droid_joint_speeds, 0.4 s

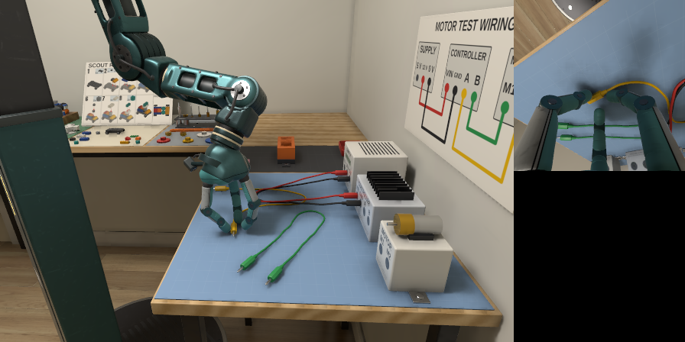R joints 69 9 73 -33 -97 -50, 139 -338 20, 3 -17 -98, 96 -26 8, 26, tips 0 -23 153, 18 11 152, -18 10 152. Torso joints 826. Base. Camera -211 -781 364, 63 68 -39, 72 -69 -3

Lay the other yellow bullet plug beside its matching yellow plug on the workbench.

[0.00, -0.03, 0.20, -0.01, -0.14, -0.09, 0.82, 0.000, 0.000, 0.000, 0.000, 0.000, 0.000, 0.000, 0.000, 0.000, 0.000, 0.000, 0.000, 0.000]
